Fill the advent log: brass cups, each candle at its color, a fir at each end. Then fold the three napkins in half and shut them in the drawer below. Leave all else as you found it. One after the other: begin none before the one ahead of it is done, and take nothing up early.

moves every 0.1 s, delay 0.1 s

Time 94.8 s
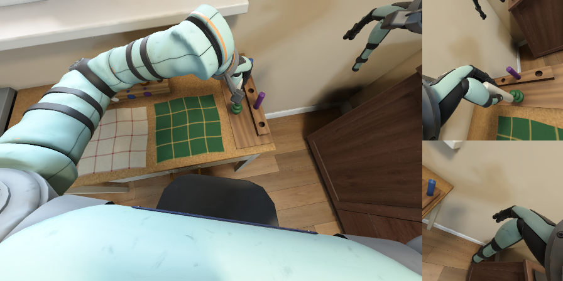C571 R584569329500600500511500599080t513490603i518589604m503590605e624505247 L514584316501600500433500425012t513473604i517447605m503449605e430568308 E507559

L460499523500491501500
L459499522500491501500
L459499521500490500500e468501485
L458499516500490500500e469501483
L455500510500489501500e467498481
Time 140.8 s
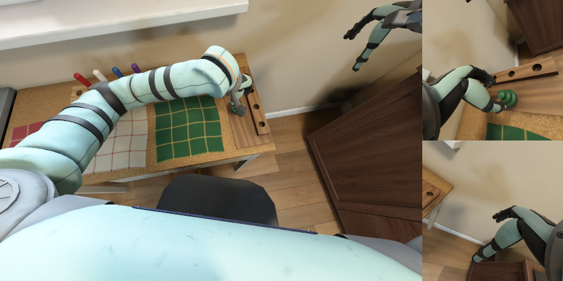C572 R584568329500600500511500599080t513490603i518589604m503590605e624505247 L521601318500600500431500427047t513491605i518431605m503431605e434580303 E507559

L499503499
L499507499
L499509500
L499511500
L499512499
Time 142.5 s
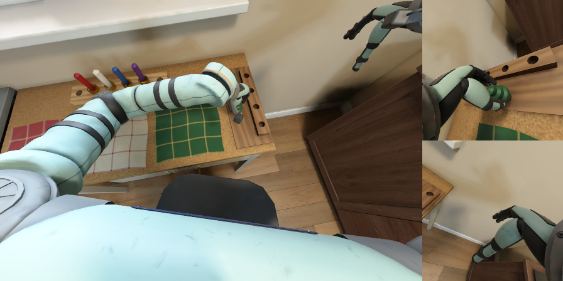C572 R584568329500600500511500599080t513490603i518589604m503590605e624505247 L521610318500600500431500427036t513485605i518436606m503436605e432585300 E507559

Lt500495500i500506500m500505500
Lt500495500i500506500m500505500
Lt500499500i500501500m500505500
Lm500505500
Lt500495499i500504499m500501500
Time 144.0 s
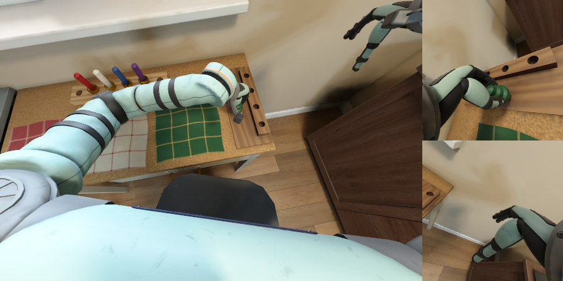C572 R584568329500600500511500599080t513490603i518589604m503590605e624505247 L521610318500600500431500427024t512480605i518443606m503444605e432585300 E507559

L498484499e502496503
L496478499i499510497m500504499
L489475501t501486497
L479474503
L470476505500499500500t501486496
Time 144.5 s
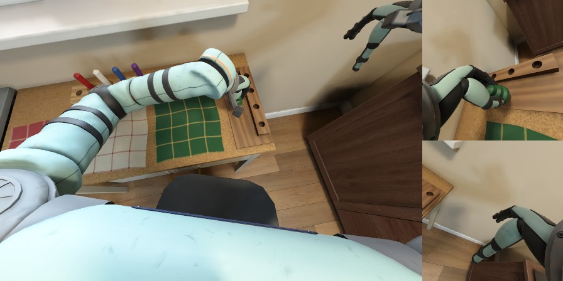C572 R584568329500600500511500599080t513490603i518589604m503590605e624505247 L518601319500600500431500427024t512480605i518443606m503444605e431581302 E507559

L464479507500498500500t502485496i500511497
L459485510500495500500
L457491512500491500500
L456495513500488501500
L456496514500488501500e467494485
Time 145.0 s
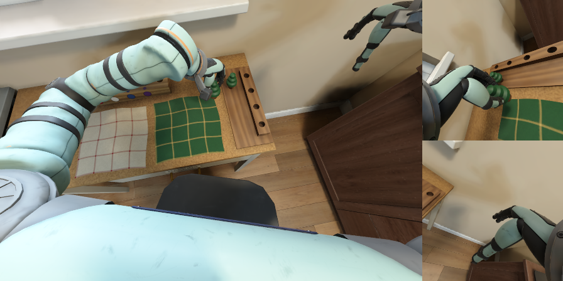C572 R584568329500600500511500599080t513490603i518589604m503590605e624505247 L499592324501600500438500422023t513479605i519443606m503444605e414574300 E507559

L456496514500488500500e468496482
L456497512500488500500
L455498507500488501500
L454498502500487501500
L454498499500487500500
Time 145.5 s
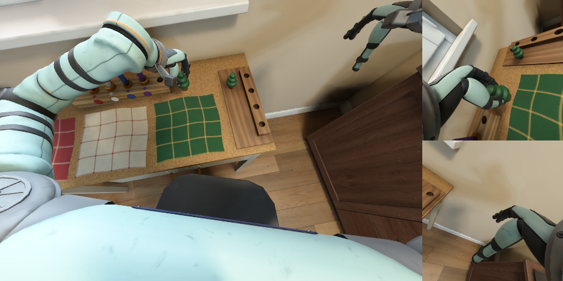C572 R584568329500600500511500599080t513490603i518589604m503590605e624505247 L474591330500600500457500410023t513479605i519443606m503444605e395569290 E507559

L455499497500487500500e470488471
L455499497500488501500e472488469
L454499497500488501500
L454499496500487501500
L454499495500488501500
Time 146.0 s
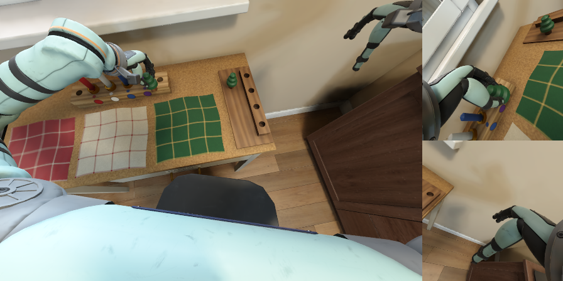C572 R584568329500600500511500599080t513490603i518589604m503590605e624505247 L448591329501600500481500402023t513479605i519443606m503444605e378560272 E507559

L454499494500489500500e482474464
L455498492500491500500e485476462
L455498491500492501500e489484463
L455499490500492501500e491500462
L455500490500492500500e495516464
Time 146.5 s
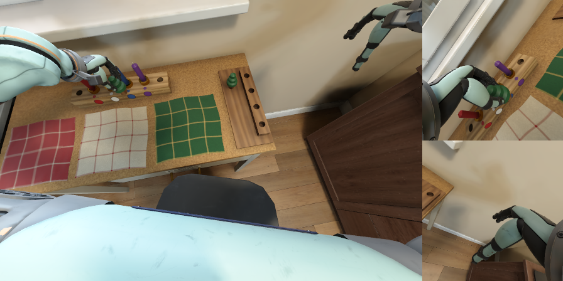C571 R584568329500600500511500599080t513490603i518589604m503590605e624505247 L423591326501600500500500400023t513479605i519443606m503444605e368547251 E507559

L453499490500492501500e497519465
L453500489500491501500e500518469
L454500489499491501500e501517472
L455500492500492501500
L456501498501493501500
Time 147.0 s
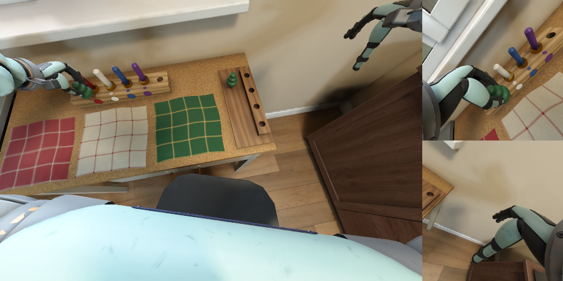C572 R584568329500600500511500599080t513490603i518589604m503590605e624505247 L398591321501600500515500401023t513479605i519443606m503444605e367556232 E507559

L458503505502494502500
L462504512502495502500
L474505519502497501500
L488507524
L498509523
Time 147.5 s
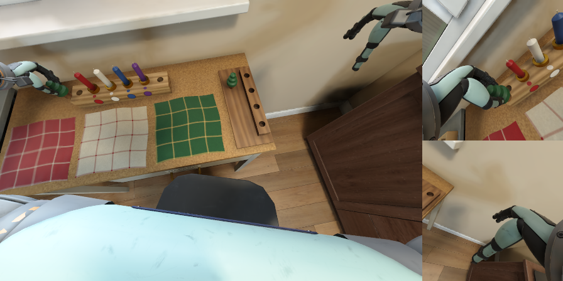C571 R584568329500600500511500599080t513490603i518589604m503590605e624505248 L377593326499600504525504403023t513479605i519443606m503444605e368561230 E507559

L502510516
L502509508
L501506503
L501503500
L501500499
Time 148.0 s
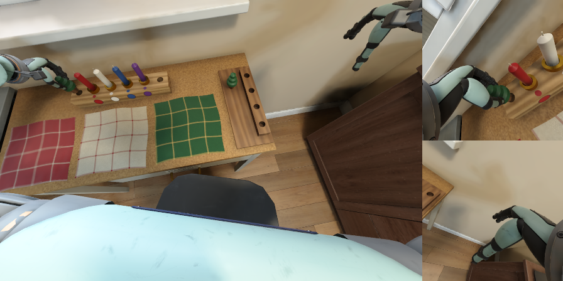C572 R584568329500600500511500599080t513490603i518589604m503590605e624505247 L376598334498600504525504403023t513479605i519443606m503444605e369562237 E507559

Lt503485496
hold
hold
hold
hold
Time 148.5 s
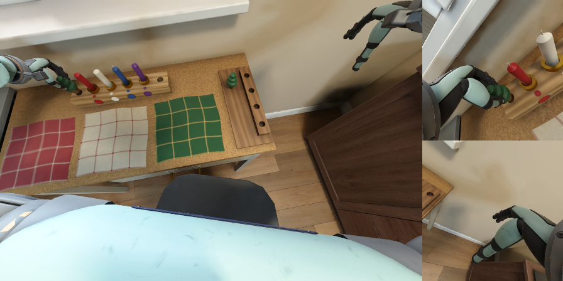C571 R584568329500600500511500599080t513490603i518589604m503590605e624505247 L376599334498600504525504403023t514479605i519443606m503444605e369562237 E507559

L502498499
hold
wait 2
L500499498
L500501499
L500502500499500500500
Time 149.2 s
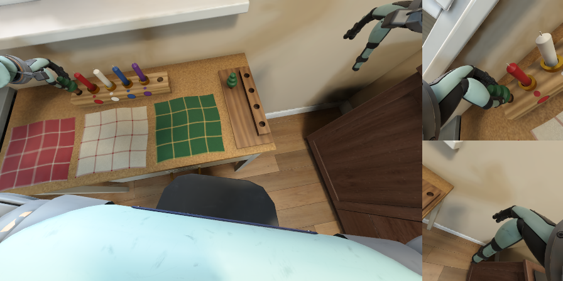C571 R584568329500600500511500599080t513490603i518589604m503590605e624505247 L376599334499600504525504403023t514479605i519443606m503444605e369562237 E507559

L499503500
L499503499
L500503499
L500503499t501486496
L501503499
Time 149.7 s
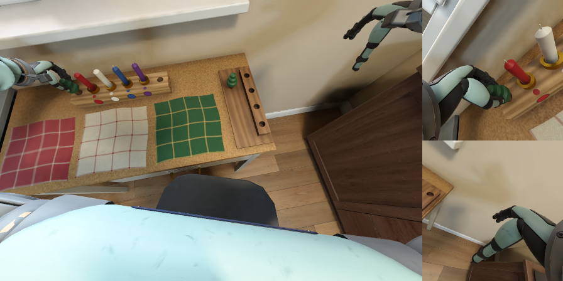C571 R584568329500600500511500599080t513490603i518589604m503590605e624505247 L376602334499600503525503403023t514479605i519443606m503444605e369563237 E507559

L501504499
L500504499
L500503499
L501503499
L501504498e502507501
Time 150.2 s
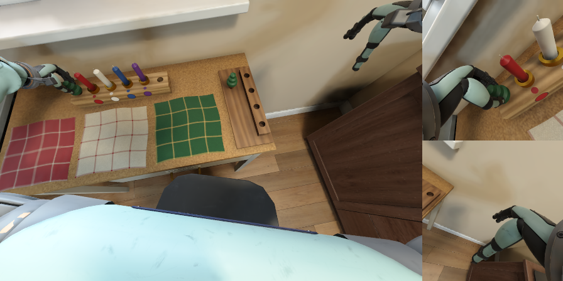C571 R584568329500600500511500599080t513490603i518589604m503590605e624505247 L376604334499600503525503403023t514479604i519443606m503444605e369565237 E507559

L500504498
L500503499
L500498499
L500498499
hold
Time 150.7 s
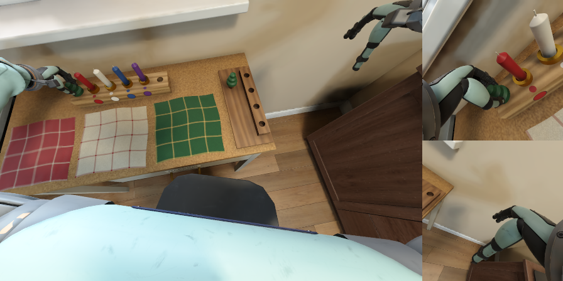C571 R584568329500600500511500599080t513490603i518589604m503590605e624505248 L376606334498600503525503403023t514480604i519443606m503444605e370566237 E507559

hold
hold
hold
Lt500487497
Lt500494499i499505499m500502499
Lt500501500i500499500m500499500
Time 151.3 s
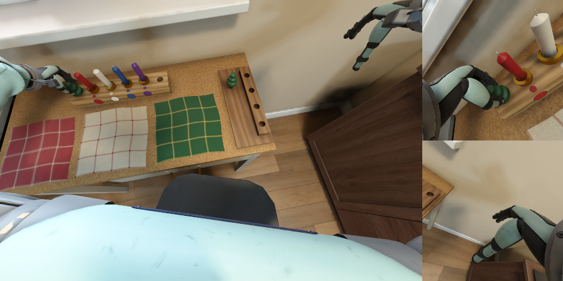C572 R584568329500600500511500599080t513490603i518589604m503590605e624505247 L376606334499600503525503403023t514480604i519443606m503444605e370566237 E507559

hold
Lt500501500i500498500m500498500
Lt500502500i500498500m500497500
Lt500504500i500496500m500496500
Lt500509500i500491500m500491500
Lt500507500m500492500
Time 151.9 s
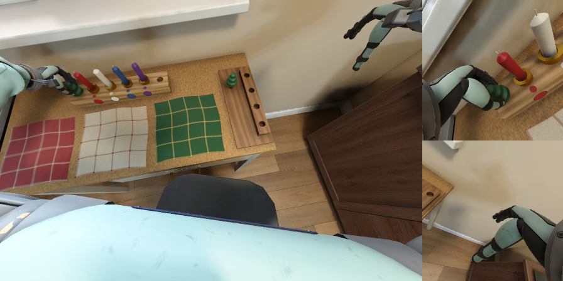C572 R584568329500600500511500599080t513490603i518589604m503590605e624505247 L376606334499600503525503403032t513484605i519439606m503440605e370566237 E507559

Lt500504500i499495499
hold
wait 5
L501497499
hold
hold
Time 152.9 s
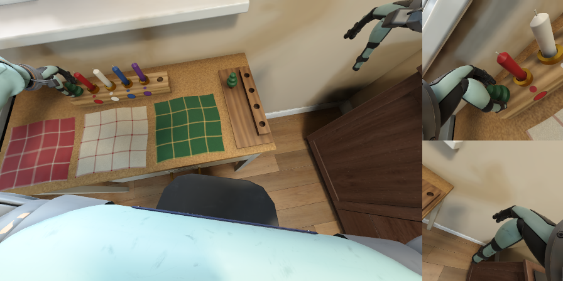C572 R584568329500600500511500599080t513490603i518589604m503590605e624505247 L376606334499600503525503403044t513489605i518433605m503433605e370566237 E507559

L500492499m500499500
L500484498t500502500i500498500m500498500
L500477497499500500500
L501472494
L505470486499501499500
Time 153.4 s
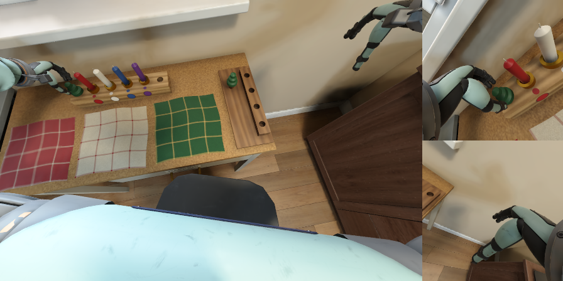C572 R584568329500600500511500599080t513490603i518589604m503590605e624505247 L376600334499600502525502403046t513490605i518431605m503431605e369562237 E507559

L511472478498502499500
L518479471498503500500
L525487469499503500500
L532493479500504500500
L539496491500506499500
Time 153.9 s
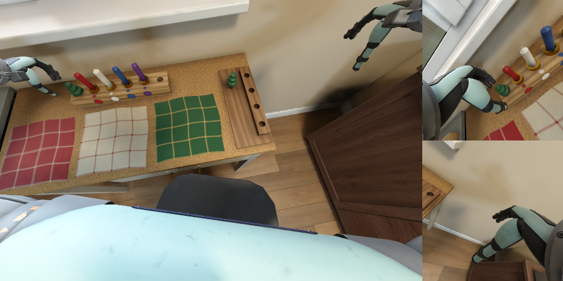C572 R584568329500600500511500599080t513490603i518589604m503590605e624505247 L384588322499600500521501402047t513491605i518431605m503431605e368557228 E507559

L543498501499507499500e498489518
L544498506499507500500e498486526
L544498507500507500500e499480529
Re500501501 L545498507500507499500e501474532
L546498507500507499500
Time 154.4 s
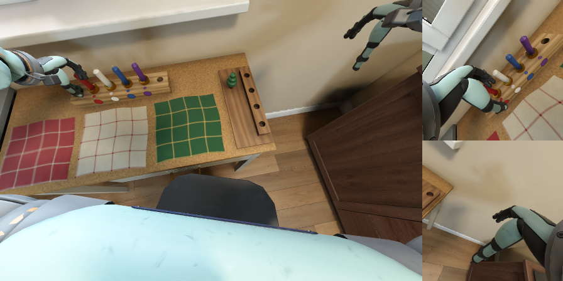C572 R584568329500600500511500599080t513490603i518589604m503590605e624505247 L407587322499600500509500400047t513491605i518431605m503431605e367549237 E507559

L545498507500507499500
L540499506500506499500e510467536
L533498506501505499500e507506531
L534498506501506499500e507533531
L540498506500509499500e512541538
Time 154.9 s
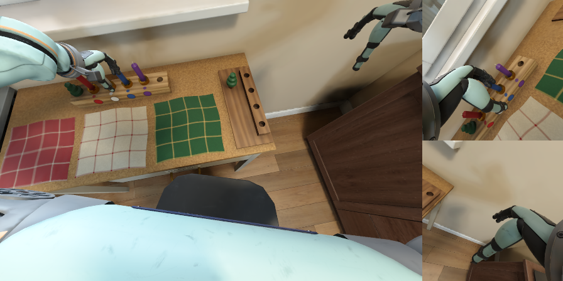C572 R584568329500600500512500599080t513490603i518589604m503590605e624505247 L429587326499600500498500400047t513491605i518431605m503431605e370537256 E507559

L544498508500511499500
L545498508500513499500
L545497508501513500500
L545498507500513500500
L544498507500513499500
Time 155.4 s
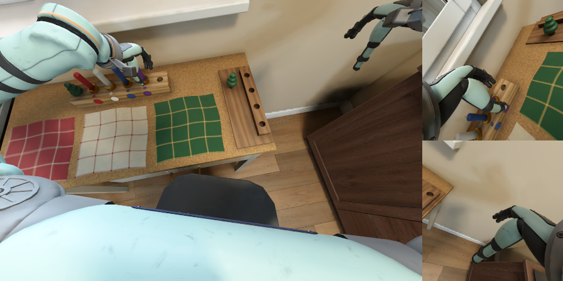C572 R584568329500600500511500599080t513490603i518589604m503590605e624505247 L453587331499600500477500403047t513491605i518431605m503431605e380555278 E507559

L544498508501513499500
L544499508501513499500e535518528
L543499508500513500500e536517525
L543499508500513500500
L543499510500512499500
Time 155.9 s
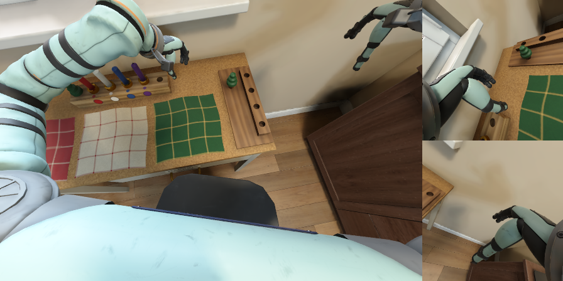C572 R584568329500600500512500599080t513490603i518589604m503590605e624505247 L478587336499600500453499412047t513491605i518431605m503431605e398564295 E507559

L543500511501511499500
L542500511501511499500
L542501511500511499500
L541503511500510499500
L537507510501508499500
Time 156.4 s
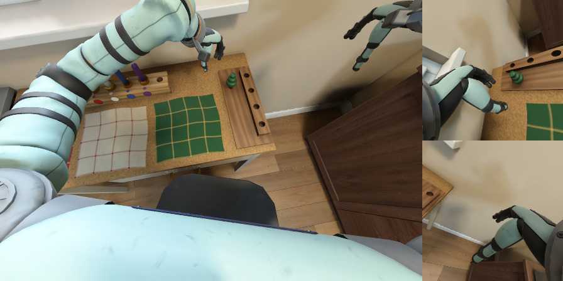C572 R584568329500600500512500599080t513490603i518589604m503590605e624505247 L502588343499600500434499425047t513491605i518431605m503431605e419567305 E507559

L531514505501505499500
L522519502
L511521500
L503518499
L500512499
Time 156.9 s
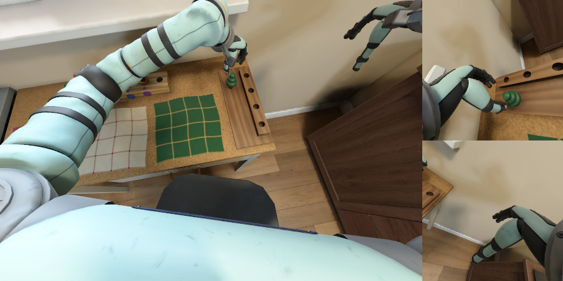C572 R584568329500600500511500599080t513490603i518589604m503590605e624505247 L517597346499600500428499431047t513491605i518431605m503431605e433572307 E507559

L499506499
L499502500
hold
hold
hold
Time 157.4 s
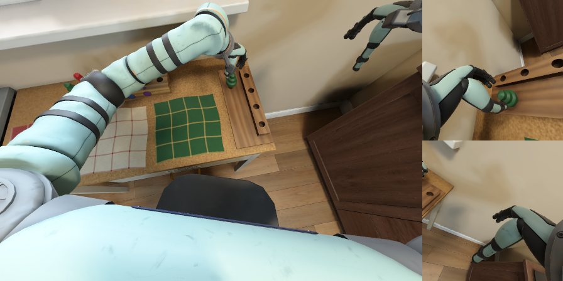C572 R584568329500600500511500599080t513490603i518589604m503590605e624505247 L518601346499600500428500430047t513491605i518431605m503431605e433575306 E507559

hold
L498498499
L497498499
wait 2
L500502499
L500507499
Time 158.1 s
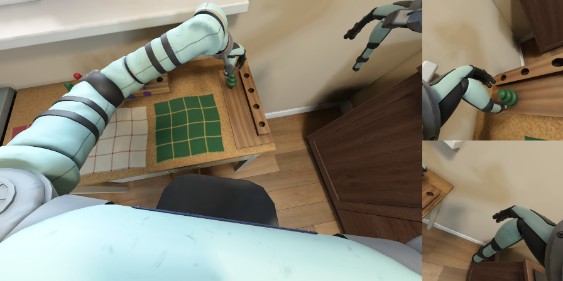C572 R584568329500600500511500599080t513490603i518589604m503590605e624505247 L517601346500600500428500430047t513491605i518431605m503431605e433575306 E507559

L499510499
L499511499
L499511499
L500511499e502510495
L500508499
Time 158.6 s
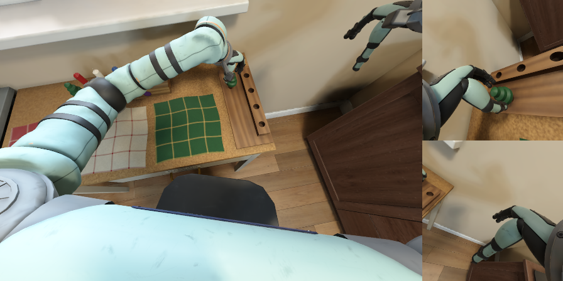C572 R584568329500600500511500599080t513490603i518589604m503590605e624505247 L517608346500600500428500430047t513491605i518431605m503431605e433578304 E507559

L499504499
hold
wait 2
Lt500494500i500505500m500505500
hold
Li500505500m500505500
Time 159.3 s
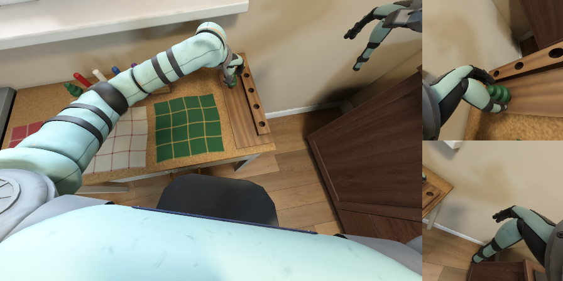C572 R584568329500600500511500599080t513490603i518589604m503590605e624505247 L517610346499600500428500430046t513490605i518431605m503432605e433580303 E507559

Lt500496500i500505500m500505500
Lt499496500m500505500
Lt499496500i500504500m500505500
Lt500496500i500504500m500505500
Lt500495500i500504500m500505500
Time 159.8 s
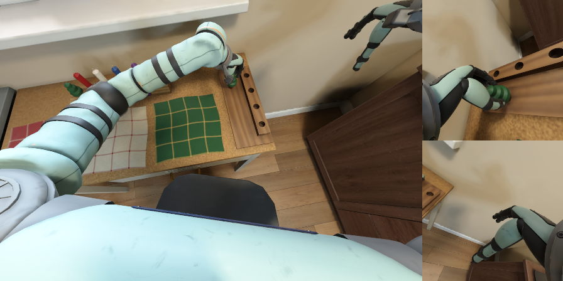C572 R584568329500600500511500599080t513490603i518589604m503590605e624505247 L517610346499600500428500430031t513483605i518439605m503440605e433580303 E507559

Lt500495500i500504500m500505500
Lt500500499i500499500m500505500
Lt500496499i500501500m500501500
Lt501490498i500504499m500502499
Lt501484496i500508498m501503498
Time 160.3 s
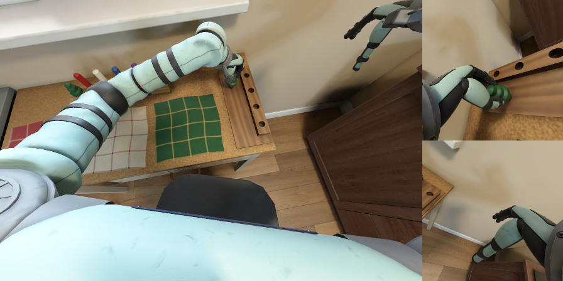C572 R584568329500600500511500599080t513490603i518589604m503590605e624505247 L518610346500600500428500430026t513481605i518441605m503444606e433580303 E507559

Lm501504498
Li499509498m501506498
Lt500489497i499508498m500506498
Lt500492499i499506499m500505499
hold
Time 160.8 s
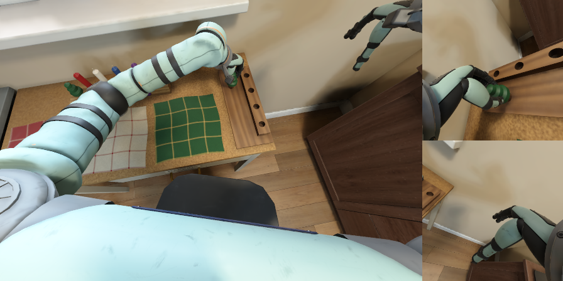C572 R584568329500600500511500599080t513490603i518589604m503590605e624505247 L517610346499600500428500430024t513479604i518442605m504443605e433580303 E507559

Lt500491498
L499496499t501490498
L499491499
L499485499
L497479499
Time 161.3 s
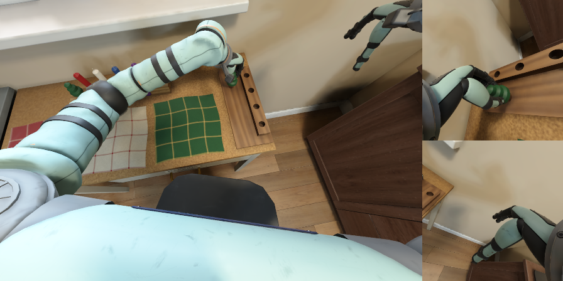C572 R584568329500600500511500599080t513490603i518589604m503590605e624505247 L517609346500600500428500430024t513479605i518442605m503444606e433579303 E507559

L491476499
L481476500
L473476500
L468479499500498500500
L466485499500494500500t500488497i500507498m500504498
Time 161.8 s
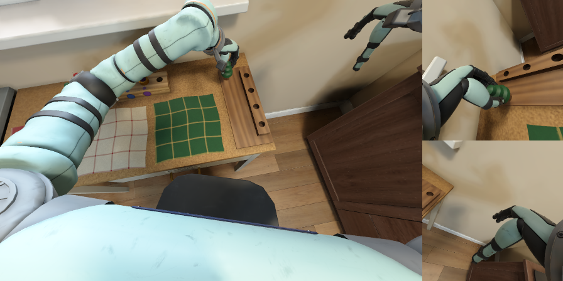C572 R584568329500600500511500599080t513490603i518589604m503590605e624505247 L510597346500600501428500430024t513479605i518442605m503444606e426573305 E507559

L466491500500489500500t500487497i500508498m500505498
L467496501499486500500t500486496
L468498501499485500500
L468498500500484500500t500490498i500505499m501504499
L468497500500484500500
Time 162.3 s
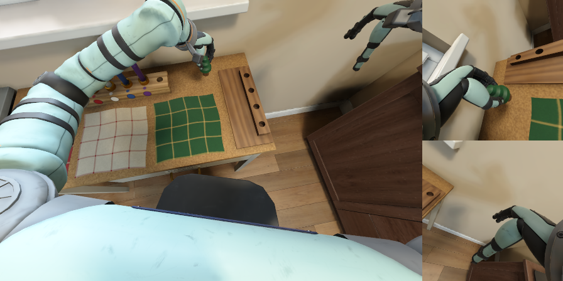C572 R584568329500600500511500599080t513490603i518589604m503590605e624505247 L492593346500600500444500417023t513479604i518442605m503444605e412570301 E507559

L468498501500485501500t501490498i499506499m501504498
L468498501500485501500t501490498i499505499m500504498
L468498500500485500500e484498490
L468499500500485500500
L466500500501485501500
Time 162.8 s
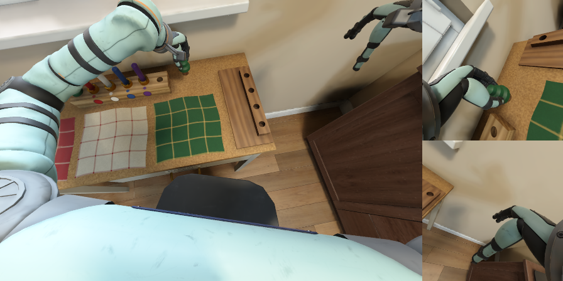C572 R584568329500600500511500599080t513490603i518589604m503590605e624505247 L474592347500600500471500404024t513479605i518442605m503444605e401567296 E507559

L462501500503486501500
L463502500504488501500
L468504500503491501500
L476506500502493501500
L484509499501496501500
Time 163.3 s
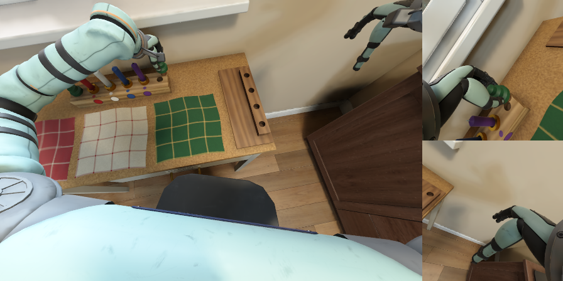C572 R584568329500600500511500599080t513490603i518589604m503590605e624505247 L455594347499600505495505400024t513479605i518442605m503444605e390565287 E507559

L491509499501498501500
L495506499
hold
L499500499
hold
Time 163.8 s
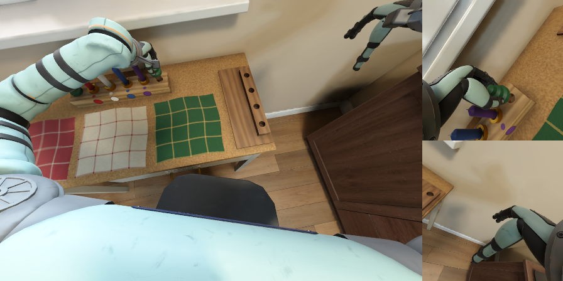C572 R584568329500600500511500599080t513490603i518589604m503590605e624505247 L450598347497600506500506400024t513479605i518442605m503444605e387566283 E507559

hold
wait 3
L501498498
L502498498
hold
hold
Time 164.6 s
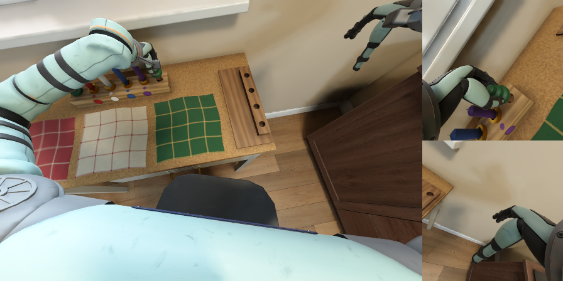C572 R584568329500600500511500599080t513490603i518589604m503590605e624505247 L450599347497600506500506400024t513479605i518442605m503444605e387566283 E507559

hold
L499499499
L499499500500500499500
L499500500499500498500
L499501500499500498500
L499501500499500498500
L499501499
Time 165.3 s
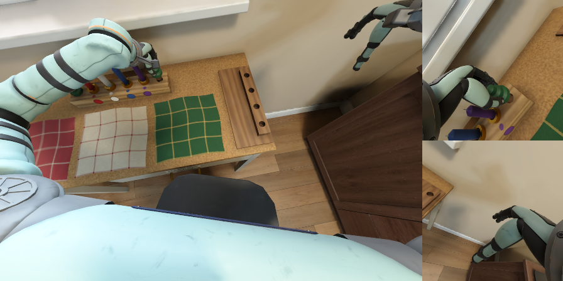C572 R584568329500600500511500599080t513490603i518589604m503590605e624505247 L450599347500600505500505400024t513479605i518442605m503444605e387566282 E507559

L499502499500500499500
L500503499
L500503499
L500503499
L500503499
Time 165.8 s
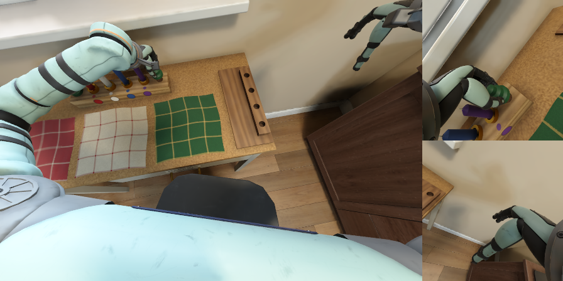C572 R584568329500600500511500599080t513490603i518589604m503590605e624505247 L450601348501600504500504400024t513479605i518442605m503444605e386567281 E507559

L500504499
L500504499
L500503499
L500503499
L500503499
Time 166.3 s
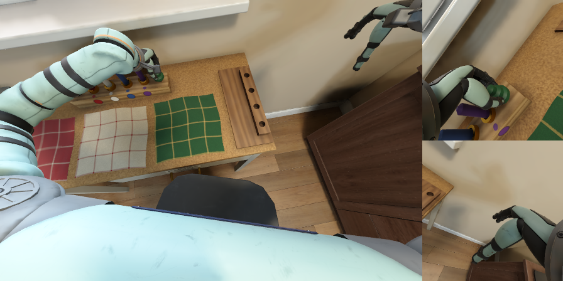C572 R584568329500600500511500599080t513490603i518589604m503590605e624505247 L450604348501600504500504400024t513479605i518442605m503444605e387569281 E507559

L500503499
hold
L499500499
Li500507498
L500500499
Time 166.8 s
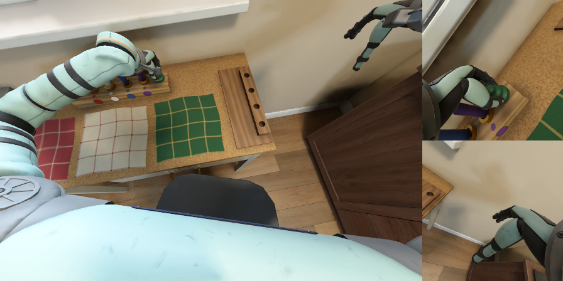C572 R584568329500600500511500599080t513490603i518589604m503590605e624505247 L450606348501600505500505400024t513479605i518442605m503444605e387570281 E507559

Lt501489497
Lt501487497i499508498m500505499
Lt500494498i500504499m500503499
Lt500501500i500501500m500501500
Li500499500m500499500
Lt500502500i500498500m500498500
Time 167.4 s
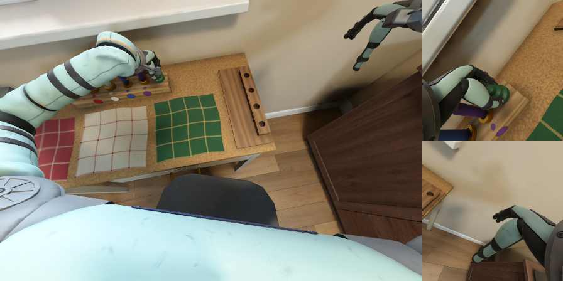C572 R584568329500600500511500599080t513490603i518589604m503590605e624505247 L450606348501600505500505400025t513480604i518442605m503444605e387570281 E507559

Lt500502500i500497500m500497500
Lt500503500i500497500m500497500
Lt500508500i500492500m500491500
Li500494500
hold
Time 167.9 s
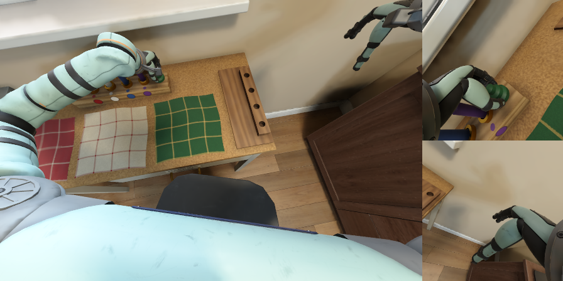C572 R584568329500600500511500599080t513490603i518589604m503590605e624505247 L450606348501600505500505400033t512484605i518437605m503439605e387570280 E507559

Lt500502500
hold
hold
hold
Lm501499500
L500498499
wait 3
L500493499
